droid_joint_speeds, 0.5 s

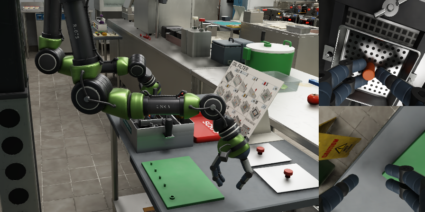R joints 24 1 92 -16 -56 -155, 487 -429 89, 0 0 -100, -72 70 0, 37, tips 0 -27 146, 12 26 147, -12 26 146. L joints -17 -15 108 -20 -61 -146, 412 148 89, -5 -1 -100, 98 21 -5, 9, tips 0 13 145, 12 -16 147, -12 -11 146. Torso joints 815. Base. Camera -11 -1246 650, 30 89 -33, 95 -31 2

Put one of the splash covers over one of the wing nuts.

[0.00, 0.00, 0.00, 0.00, 0.00, 0.00, 0.71, 0.000, 0.000, 0.000, 0.000, 0.000, 0.000, 0.000, 0.000, 0.000, -0.01, -0.01, 0.13, 0.00, -0.09, -0.03, 0.82, 0.000, 0.010, 0.002, 0.000, -0.002, 0.002, 0.000, -0.012, 0.002, 0.000, 0.000, 0.000, 0.000]
